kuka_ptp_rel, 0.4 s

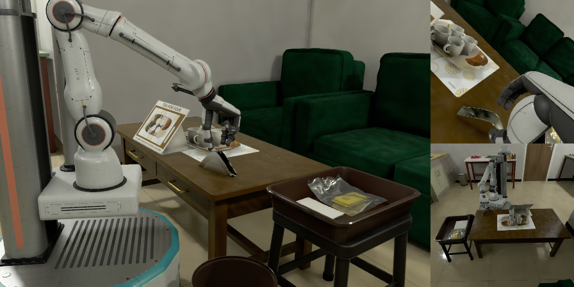R joints -1 -15 137 32 40 -78, 468 108 113, 1 2 -100, 78 62 2, 56, tips 21 28 177, 33 105 178, 9 106 178, -14 57 94, -30 55 84. Torso joints 65. Base. Camera 272 -1232 490, 13 95 -27, 99 -13 1

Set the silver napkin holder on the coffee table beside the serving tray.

PTP_REL {A1 0.13, A2 0.12, A3 0.04, A4 0.25, A5 -0.06, A6 -0.35}
